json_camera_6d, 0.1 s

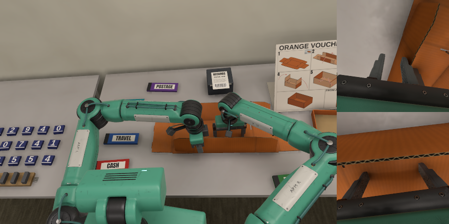R 260 101 1257, 14 62 77, -99 9 10, 104. L 125 135 1165, 22 63 74, -1 -76 65, 33. Base. Camera 1070, -14 -63 -76
{"right": {"position": [0.260, 0.101, 1.257], "rotation": [0.007, 0.776, -0.631, -0.991, 0.091, 0.101], "gripper": 0.104}, "left": {"position": [0.125, 0.135, 1.165], "rotation": [-0.974, 0.153, 0.165, -0.010, -0.761, 0.649], "gripper": 0.033}, "base": [0.000, 0.000, 0.000]}

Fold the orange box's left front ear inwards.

{"right": {"position": [0.261, 0.113, 1.266], "rotation": [0.005, 0.767, -0.642, -0.991, 0.091, 0.100], "gripper": 0.104}, "left": {"position": [0.112, 0.113, 1.140], "rotation": [-0.975, 0.151, 0.165, -0.008, -0.761, 0.649], "gripper": 0.052}, "base": [0.000, 0.000, 0.000]}
